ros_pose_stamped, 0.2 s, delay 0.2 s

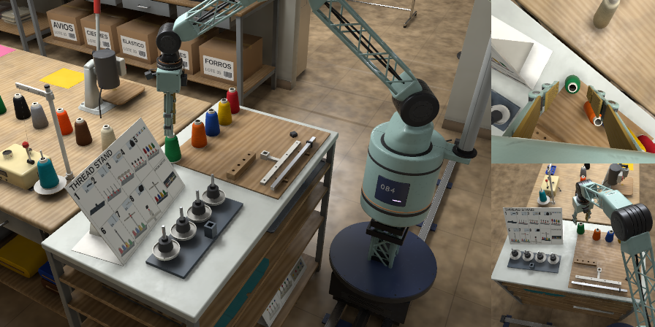R 490 -788 166, 5 -7 -100, -87 -50 0, 78. Camera 1784 256 1155, -71 -40 -58, -48 88 0
pose: {position: {x: 0.4903, y: -0.7881, z: 0.1664}, orientation: {x: 0.866, y: -0.499, z: 0.038, w: 0.020}}
gripper: {position: 0.0777}

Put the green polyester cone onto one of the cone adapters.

pose: {position: {x: 0.4906, y: -0.7873, z: 0.1514}, orientation: {x: 0.866, y: -0.499, z: 0.038, w: 0.021}}
